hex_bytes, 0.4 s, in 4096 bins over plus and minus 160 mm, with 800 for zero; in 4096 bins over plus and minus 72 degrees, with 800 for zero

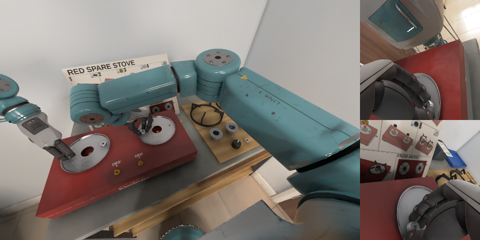R -144 357 293, -2 100 0, 60 1 80, 12, tips 15 32 125, 24 58 125, 6 59 126. L -373 357 194, -1 100 -1, -88 -1 47, 12, tips 17 -33 124, 24 -60 126, 7 -60 125. Base. Head -23 46. Camera 1275, 0 72 70, 100 0 0

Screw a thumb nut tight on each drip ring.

7FF80879782084E3DDD048027AF8068048468028008418048037FC7987CD80D420CF38068458058067C78078007C2801800800800800800
